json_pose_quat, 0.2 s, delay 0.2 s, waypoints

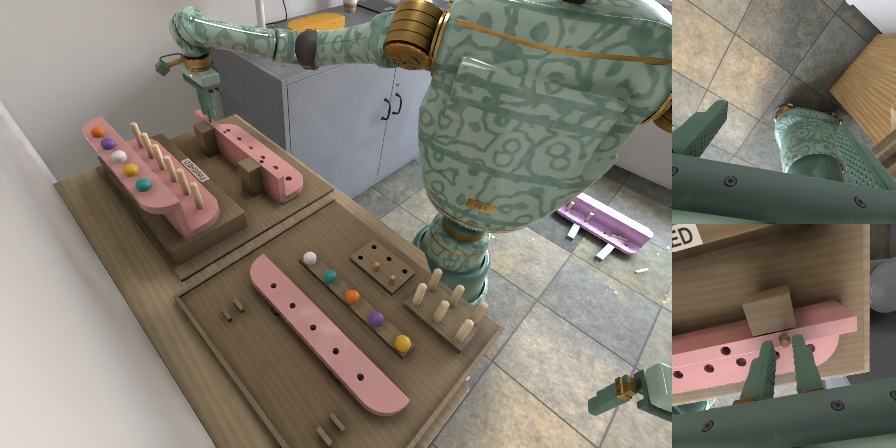R 138 -747 126, 2 -1 -100, -36 -93 0, 18. L 498 278 111, 0 0 -100, 0 -100 0, 110. Base. Camera 797 -83 638, -63 -25 -74, -42 91 5
{"right": {"position": [0.138, -0.747, 0.126], "rotation": [0.003, 0.983, -0.185, 0.010], "gripper": 0.018}, "left": {"position": [0.498, 0.278, 0.111], "rotation": [0.000, 1.000, 0.000, 0.000], "gripper": 0.110}, "base": [0.000, 0.000, 0.000]}

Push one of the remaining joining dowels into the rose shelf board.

{"right": {"rotation": [0.005, 0.983, -0.185, 0.009], "gripper": 0.003}, "left": {"position": [0.497, 0.278, 0.112]}, "base": [0.000, 0.000, -0.001]}
